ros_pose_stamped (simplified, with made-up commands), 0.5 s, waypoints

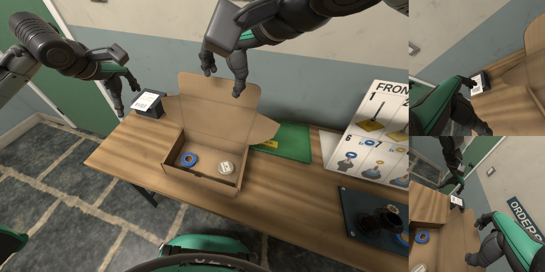R 416 -7 334, 24 -2 -97, 73 67 17, 64, tips 15 7 124, 24 86 126, 6 86 125, -10 40 66, -22 39 60. L 482 262 218, 0 0 -100, -100 0 0, 96, tips 15 12 123, 23 -106 124, 6 -106 125, -10 -40 67, -22 -39 60. Base. Head 5 45. Camera 134 6 508, 61 6 -79, 8 -100 -1
right_pose: {position: {x: 0.4162, y: -0.0069, z: 0.3345}, orientation: {x: 0.407, y: 0.905, z: 0.041, w: 0.115}}
right_gripper: {position: 0.0637}
right_thumb: {thumb_x: 0.0152, thumb_y: 0.0073, thumb_z: 0.1245}
right_index: {index_x: 0.0238, index_y: 0.0859, index_z: 0.1256}
right_middle: {middle_x: 0.0065, middle_y: 0.0862, middle_z: 0.1253}
right_ring: {ring_x: -0.0099, ring_y: 0.0400, ring_z: 0.0655}
right_little: {little_x: -0.0217, little_y: 0.0392, little_z: 0.0599}
left_pose: {position: {x: 0.4815, y: 0.2617, z: 0.2182}, orientation: {x: 0.707, y: -0.707, z: 0.000, w: 0.001}}
left_gripper: {position: 0.0960}
left_thumb: {thumb_x: 0.0152, thumb_y: 0.0123, thumb_z: 0.1230}
left_index: {index_x: 0.0232, index_y: -0.1055, index_z: 0.1243}
left_middle: {middle_x: 0.0059, middle_y: -0.1062, middle_z: 0.1253}
left_ring: {ring_x: -0.0097, ring_y: -0.0397, ring_z: 0.0666}
left_little: {little_x: -0.0216, little_y: -0.0393, little_z: 0.0597}
base: {forward: 0.0000, left: 0.0000, turn_left: 0.000}
head: {pan: 0.079, tilt: 0.781}

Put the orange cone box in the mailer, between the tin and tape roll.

right_pose: {position: {x: 0.4982, y: -0.0711, z: 0.3387}, orientation: {x: 0.292, y: 0.948, z: 0.002, w: 0.127}}
right_gripper: {position: 0.0636}
right_thumb: {thumb_x: 0.0151, thumb_y: 0.0077, thumb_z: 0.1245}
right_index: {index_x: 0.0238, index_y: 0.0861, index_z: 0.1256}
right_middle: {middle_x: 0.0064, middle_y: 0.0860, middle_z: 0.1253}
right_ring: {ring_x: -0.0099, ring_y: 0.0399, ring_z: 0.0653}
right_little: {little_x: -0.0215, little_y: 0.0392, little_z: 0.0600}
left_pose: {position: {x: 0.4816, y: 0.2617, z: 0.2183}, orientation: {x: 0.707, y: -0.707, z: 0.000, w: 0.000}}
left_thumb: {thumb_x: 0.0151, thumb_y: 0.0120, thumb_z: 0.1231}
left_index: {index_x: 0.0231, index_y: -0.1057, index_z: 0.1242}
left_middle: {middle_x: 0.0060, middle_y: -0.1062, middle_z: 0.1253}
left_ring: {ring_x: -0.0097, ring_y: -0.0397, ring_z: 0.0672}
left_little: {little_x: -0.0214, little_y: -0.0393, little_z: 0.0596}
base: {forward: 0.0000, left: 0.0001, turn_left: 0.000}
head: {pan: 0.079, tilt: 0.780}
